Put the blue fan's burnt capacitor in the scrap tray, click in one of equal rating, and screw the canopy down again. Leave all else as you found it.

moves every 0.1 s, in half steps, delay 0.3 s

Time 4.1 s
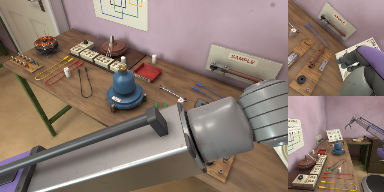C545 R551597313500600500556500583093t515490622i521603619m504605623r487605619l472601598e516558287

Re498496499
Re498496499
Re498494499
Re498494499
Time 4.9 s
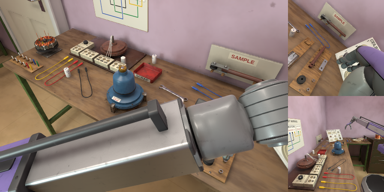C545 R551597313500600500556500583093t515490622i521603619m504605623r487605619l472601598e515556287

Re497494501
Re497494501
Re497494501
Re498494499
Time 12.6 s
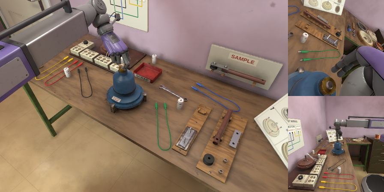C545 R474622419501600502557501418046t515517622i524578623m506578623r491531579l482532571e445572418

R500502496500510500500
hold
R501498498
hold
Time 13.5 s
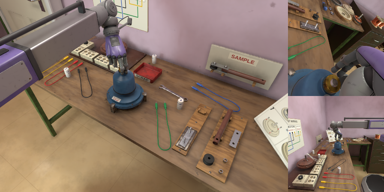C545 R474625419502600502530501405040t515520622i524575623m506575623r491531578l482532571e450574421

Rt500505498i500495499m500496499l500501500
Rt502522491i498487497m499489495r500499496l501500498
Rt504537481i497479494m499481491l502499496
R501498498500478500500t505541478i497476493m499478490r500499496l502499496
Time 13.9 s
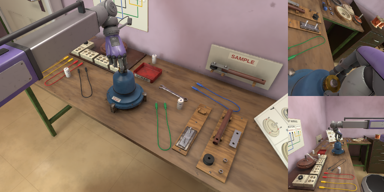C545 R474625419502600502531501405028t515526623i524568624m506569624r491531578l482532571e450574421

R501498498500440500500t505541478i497474492m499477490r500499496l502499496
R500498496499408497500r500499496l501499496
R500498496499392497500t507540478r500499496l501499496
R502498496499386497500r500499496l501499496
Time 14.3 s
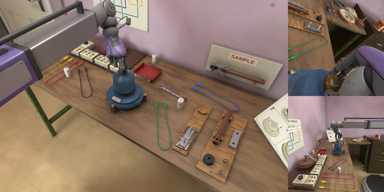C545 R474625419501600502548501412024t514528622i525567623m505568623r492530575l483531566e446575418

R502498496499384497500t507541477r500499496l501500497
R503498497499382497500i493476491r500499496l501500497
R503498497499382497500i493475491r500499496
R503500497502384496500
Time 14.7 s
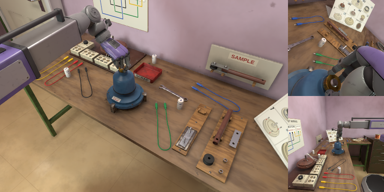C545 R474625419501600501596500472022t514528622i528565623m502566622r492529570l483530561e435575400

R502500496502384496500r500500496l500501499
R503500497501384498500
R503500499501384498500
R503498499501384498500t508540478i492474491m503479490r500500497l500501499
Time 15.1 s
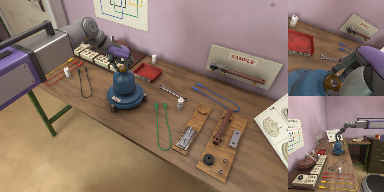C545 R474625419501600501585498553022t514528622i528565623m502566622r492528567l484530559e439575379

R503500499500384500500
R502500501500384500500
R498498499500382500500i488475490m499479490
R498498499499382502500t510539480m498480491
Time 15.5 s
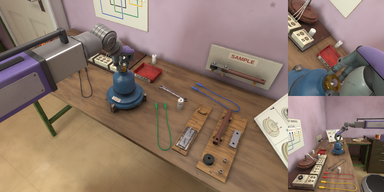C545 R475625419503600500518499598022t513528622i531563623m506566623r492528565l483531557e456575371

R499498497499382502500t510532485i488479492m499484493r500500498l501500500
R501498498497382501500t510524491i488487496m502488495
R500498500497382501500i489488496
R500500500496386500500t507535483i492479493m501482492r499501499l501500501
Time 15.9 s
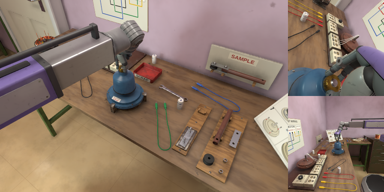C545 R475625419503600502440500580021t514528622i532561622m504566623r492528564l483531556e475575380

R501500498496392500500t503541478i495475492m499480491
R501498498496418500500t500541478i496475491m499480491
R503498499497460501500
Rt497540478m500480491r500500499
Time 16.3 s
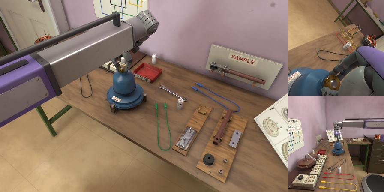C545 R474625419503600503401502511023t523528622i524565623m506566622r492529564l483531556e484574399

hold
hold
R501498498500504500500t496522492i500487497m500490496l500500501
R501498498500508500500t501500500i501500500m501500500r499500500l500500499
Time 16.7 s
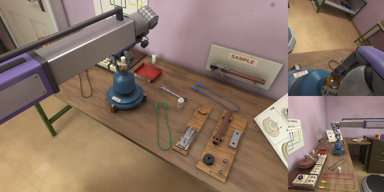C545 R474625419502600502400502493022t524529621i520567623m505566622r492529564l483531556e485574404

R500498500500516500500t500499500i500501500m501501500r499500500l500500499
R500500500500526500500i499501500m501501500r499500500l501500500
R501500498500548500500t500500499r501500500l500500501
R502498496501570503500i499500500m500501500
R502498496503592503500t500496500i499504500m500504500r500500501l500500501
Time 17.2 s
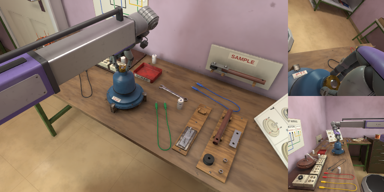C545 R474625419502600502400502501027t524526622i521569623m506568623r492529564l483531555e485574402

R499498497504608502500t495493500i501506499m500508499r499501506l500500505
R499498497504616502500t492493500i502506499l500500509
R500496496504618502500t492497500i503502499m500503500l500501510
R500496496504618502500t495500500i502500500m500499500r500500506l500501505
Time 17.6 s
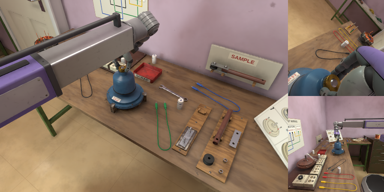C545 R475625419502600501415501553032t524524621i520572623m506571623r492529565l482531556e480575386

R499498497504618502500i501498501m500498501r500500505
R499498497502618501500r500500505l500501502
R498498499503618499500i501499500r500502504l500501505
R498496499503616499500
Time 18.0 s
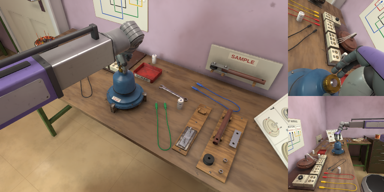C545 R475625419501600501482499598040t516520622i523575622m506575622r492530573l482531565e463575373

R498496499503616499500
R500496500503616499500
R500498500503618499500t499501500l500500501
R501498498500618500500
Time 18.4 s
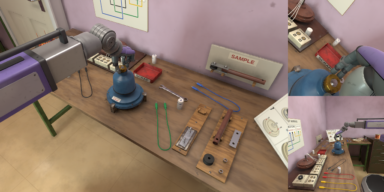C545 R474625419500600501560499580039t516520622i524574623m506574623r492531578l482532569e444575375

R501498498500618500500
R501496498500618500500
R501496498500618500500
R501498498499618502500
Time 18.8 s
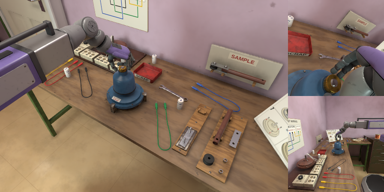C545 R474625419500600503600499509038t515521622i524574623m506574623r492532578l482532570e435575392

R501498498498616504500
R501498498498604504500
R502496496498586504500
R500496496499552502500
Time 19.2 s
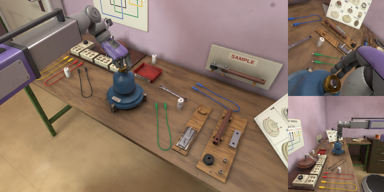C545 R474625419502600504573501432038t515521622i524574623m506574623r492532578l482532570e441575413

R499496497497520501500
hold
hold
Ri500499500m500498499
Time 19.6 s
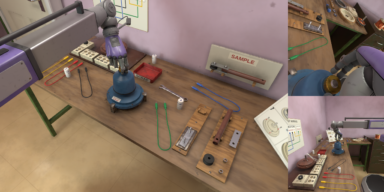C545 R475625419502600503532502405038t515521622i524574623m506574623r492532578l482532570e450574420

Rt500504500i500496500m500494499
Rm500495500
Ri500496500m500496500
Rt500500501i500496500m500496500
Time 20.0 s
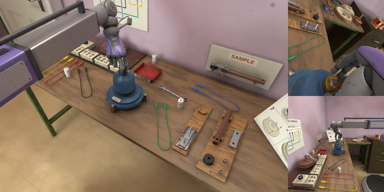C545 R474625419502600502531501405034t515523622i524572623m506571622r492532578l482532570e450574421

Rt500499500
Ri500496500m501500500
Rt501507498i499498499m500498499
Rt502519495i499493498m500492497r500499496l501499497
Rt503527491i498488497m499487495l502499496
R501498498500494500500t502520494i499490498m500490497r500499496
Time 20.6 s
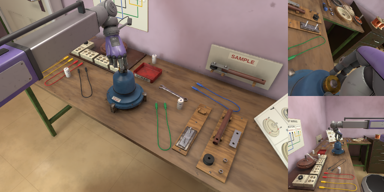C545 R474625419502600502531501405030t515523622i524568623m506568623r492532578l482532570e450574421

R502498496500462500500t502520493i498489498m500489496r500499496l502500496
R502498496500424500500t503520493r500499496l501499496
R501498498499398497500t503521493r500499496
R501498498499386497500t503523492i499488497m499488496r500499496l501499496
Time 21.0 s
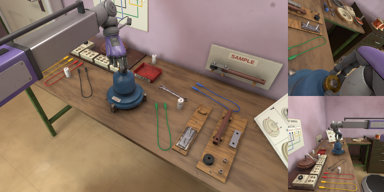C545 R474625419501600502541501409026t515526621i524568623m506567622r492531574l483531566e448574419

R501498498499384497500t503526491i499486497m499487495r500499496l501500496
R501498498499384497500t503528489i498485496m499486494r500499496
R501498498499384497500r500499496l500500498
R501498498501384498500t502527489r500499496l500500498
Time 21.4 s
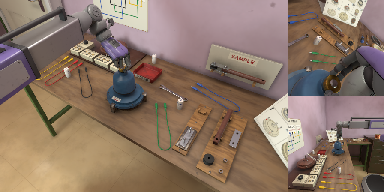C545 R475625419501600501593500463026t515526622i524567623m505566622r492529570l484530561e436575403

R501498498501384498500t501527489r500500496
R502498496501384498500
R501498498501384498500
R501498498501384498500r499500497l500501500
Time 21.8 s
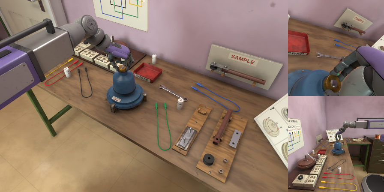C545 R474625419501600501590499544025t516527621i523567623m505566622r492528566l483530558e438575382

R501498498501384498500
R501498498500384500500
R501498498499382502500t500526490
R501498498499380502500
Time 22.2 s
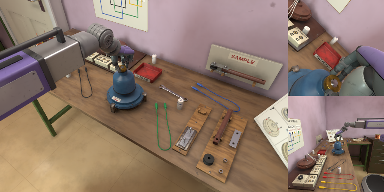C545 R474625419503600501528499596025t516527621i523568623m505567622r492528564l483531557e453575372

R501498498499382502500
R500498500497382501500
R500498500497382501500
R501498498497382501500t499526489
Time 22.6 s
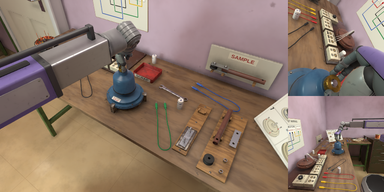C545 R474625419503600502448500585025t516527621i523568623m505567622r492528564l483531556e473574378

R501498498496388500500
R500498500496402500500
R500496500497438501500
hold
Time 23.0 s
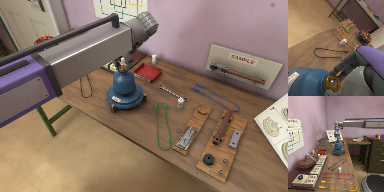C545 R474625419503600503402502520025t515527621i523567623m505567622r492528564l483531556e484574397

R498498499497496501500
hold
hold
R501498498500504500500t499514496i499493499m501493498r500500499
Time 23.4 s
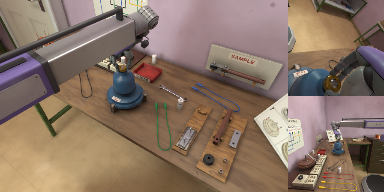C545 R474625419502600503400502493025t515527621i523567623m505567622r492528564l483531556e485574404

R501498498500508500500t500501500i500501500m500501500r500501500l501500500
R498498499500516500500t500499500r500500499l500500499
R498498499500524500500r500500499l499500500
R499498497499546502500t500500499i499500500m500500499r500499500l500500501
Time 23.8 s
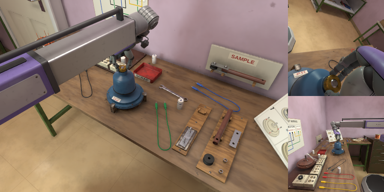C545 R474625419502600502400502496027t514526621i524568623m505568623r492529564l483531556e485574404

R501498498501570503500t500500499i500501500m500501500l500500501
R500498496504594502500t501497500i500504500m500504500
R500496496504610502500t501496500i500504500
R499496497504616502500i500503500
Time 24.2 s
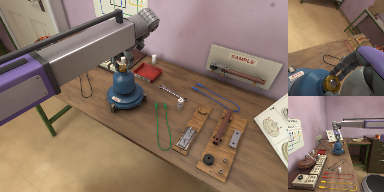C545 R474625419502600501404501527030t514524621i523569623m505569622r492528564l482531556e484574396

R499498497504616502500t500498500i500501500m501502500r500500503l500500506
R499498497504618502500r500502509l500500509
R499498497504618502500t500501501r500502507l500501510
R500498496504618502500i500501500r500501505l500501504
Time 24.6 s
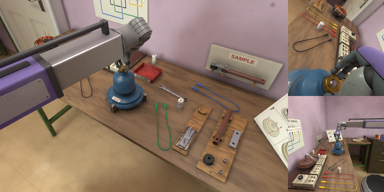C545 R474625419502600501452500588038t515520621i523573623m505572622r492528565l482531557e473575378

R499498497502616501500m501501500r499501503l500501502
R499496497503616499500r499501503l500501502
R500496500503618499500
R500496500503618499500r500501503l500501502
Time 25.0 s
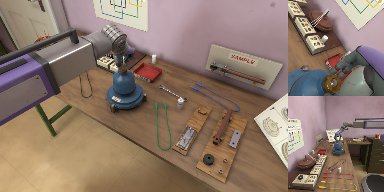C545 R475625419500600501533499594038t515521622i523574623m506573622r492530573l482532565e453575372

R500498500503618499500r500501503l500501502
R501498498501620498500l501500503
R501498498500618500500l501500503
R501496498500618500500
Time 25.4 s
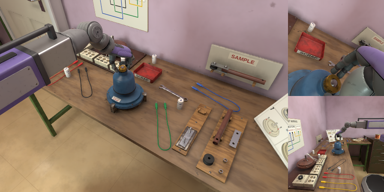C545 R474625419500600502592499539038t515521622i523574623m507574622r491531577l481533568e437575382

R502496496499620502500l500500501
R501496498499618502500
R501498498499614502500
R501498498499604502500
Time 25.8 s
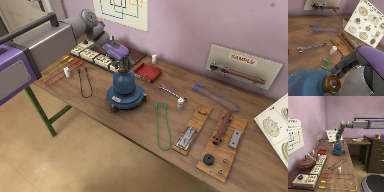C545 R474625419501600503591500458038t515521622i523574623m507574622r491532579l482532570e436575403

R502498496498588504500
R502496496498554504500
hold
hold
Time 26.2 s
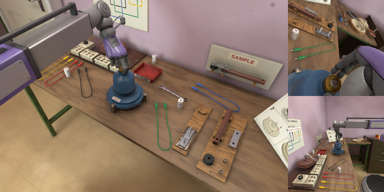C545 R475625419502600503539502408038t515521622i523574623m507574622r491532579l482532570e448574419

hold
Rt500502500i500499500m500499501
Rt500505500i500496500m500496501
Rt500505500
Rt500505500i500496500m500494500
Rt500499500i500496500m500494500
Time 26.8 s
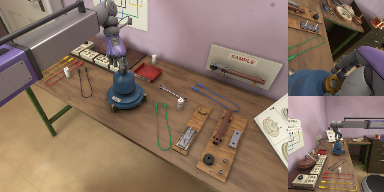C545 R475625419502600502531501405037t515522622i523574623m507574623r491532579l482532570e450574421

Ri500496500
Rt500499499i500496500m500499499
Rt501514496i500496499m499494497r500499498l501500499
Rt502526492i499492498m499489495r500499496l501499496
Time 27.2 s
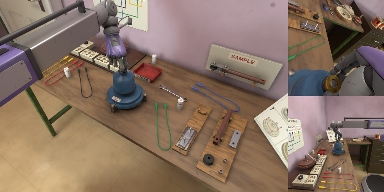C545 R475624419501600502531501405030t515523622i524568623m507568624r491532579l482532570e450574421

Rt503533488i498487497m499484494
R499498497500494500500t503530488i498487496r500499496l502499496
R500498496501462498500i498486496m500484494r500499496l502500496
R500498496501424498500r500499496l501500496
R499496497499398497500r500499496l501499496
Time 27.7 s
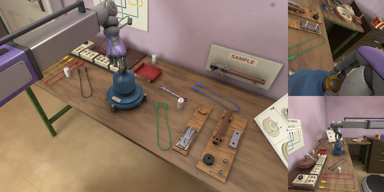C545 R475625419501600502531501405026t515527622i524567623m506568623r491531576l482531567e450574421

R501496498497386497500r500499496l500499496
R502496496497382497500r500499496l500500496
R502496496499382497500
R502496496501382498500t501529488r500499496l500500498
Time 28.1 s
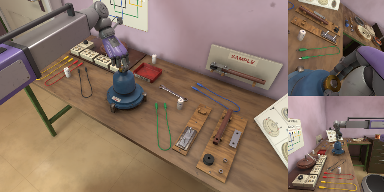C545 R474625419501600502576500435026t516527622i523567622m507568623r492529572l484531562e438574408

R500496496502382496500r500500496l500500498
R499496497502382496500
R501496498500382496500r500500497
R502496496501384498500
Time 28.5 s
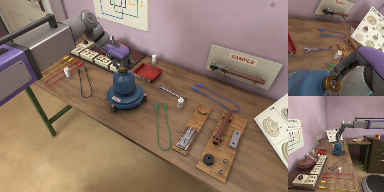C545 R474624419500600501599500514026t516527622i523567622m507568623r492528568l483531558e436575386

R502496496501384498500m499483493r500500497
R501496498501382498500
R501496498501382498500
R501494498502382501500
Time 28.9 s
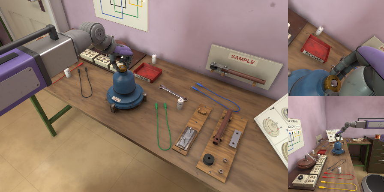C545 R474624419501600500557499582026t516527622i523567623m507568623r492528565l483531556e448574373

R501494498502382501500
R501494498500380500500
R501494498498380499500
R501494498498382499500
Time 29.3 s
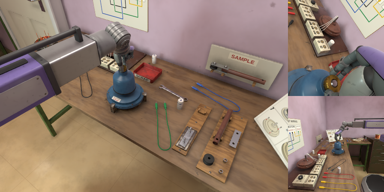C545 R474624419502600501478499597026t516527622i523567623m506568623r492528564l483531556e468574375

R501494498497384501500
R501494498497390501500
R500494500497400501500
R498494499498436499500
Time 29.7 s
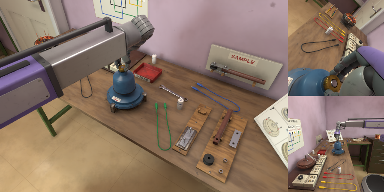C545 R474624419503600502413501549026t515527622i523567622m506568623r492528564l483531556e483574392

hold
hold
hold
R499494497500504500500t500515496i499493499m500491497r500500499
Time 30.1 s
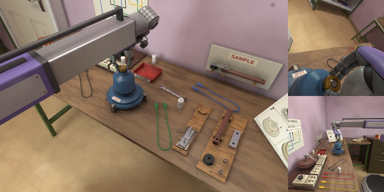C545 R474624419502600503400502494026t516527622i523567622m506568623r492528564l483531556e484573404

R499494497500508500500t499500500i500499500m500501500r500500501
R499494497500514500500t500499500i500501500r499500500
R501494498500524500500m500501500r500500499
R501496498502546501500t501500500i500501500r500500499
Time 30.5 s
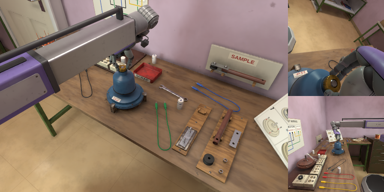C545 R474624419502600502400502495027t515526622i524567623m507568623r492528564l483531556e484573403

R501498498502572501500i500501500m500501500
R499500497501594503500t501496500i500505500m500505500r500500501
R499500497503608503500t500495499i500507500r500501506l500500502
R499498497504616502500t500497499l500500509
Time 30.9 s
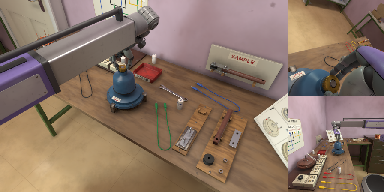C545 R474624419502600502402502520030t515524622i524569623m507570623r492528565l483531556e484573395

R500498496504618502500t499499500i500502500m500501499l500499509
R499498497504616502500i500499500r499502508l499501509
R499500497504616500500i500498500
R501500498503618499500l500502505
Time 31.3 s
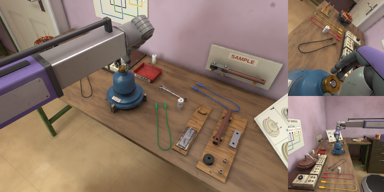C545 R474624419501600501444500583040t516520622i524576623m507574623r492529570l483531561e473574378

R499498497503616499500r500501502
R499498497503618499500
R499498497503616499500l500501502
R500498500503618499500
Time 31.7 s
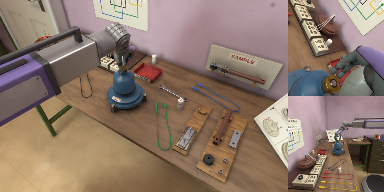C545 R475624419501600501524499597039t515520622i524574623m506574623r491531577l482532568e453574372

R500498500503618499500
R501498498500618500500l500500501
R501498498500618500500
R503498499500616500500
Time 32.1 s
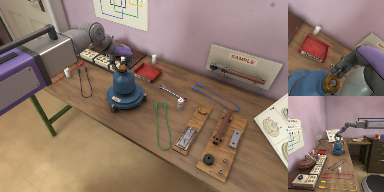C545 R474624419500600502588499548039t515520622i524574623m507574623r491531578l482532570e437574382

R503500499499618502500
R501500498499618502500
R499498497498616504500
R499498497498604504500
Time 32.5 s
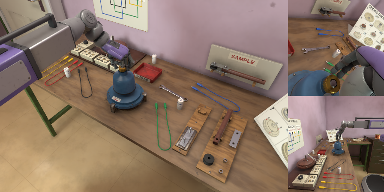C545 R475624419501600504595500468039t515520622i524574623m507574623r491531578l482532570e436574403

R502498496497588503500
R502498496497552503500
hold
R499498497499504502500
